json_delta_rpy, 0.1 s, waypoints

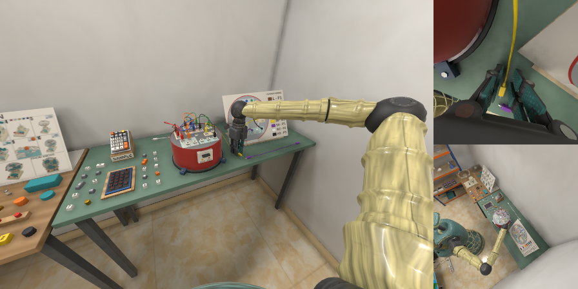R 714 -331 20, -1 -1 -100, 32 -95 0, 21. Base. Head -18 34. Camera 134 -28 494, 79 -26 -56, -31 -95 0

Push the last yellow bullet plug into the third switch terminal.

{"arm": {"position": {"x": 0.5, "y": -0.1, "z": -2.3}, "rotation": {"roll": 0.0, "pitch": 0.0, "yaw": 0.1}}, "base": {"forward": 0.0, "left": 0.1, "turn_left": 0.0}, "head": {"pan": 0.4, "tilt": 0.2}}
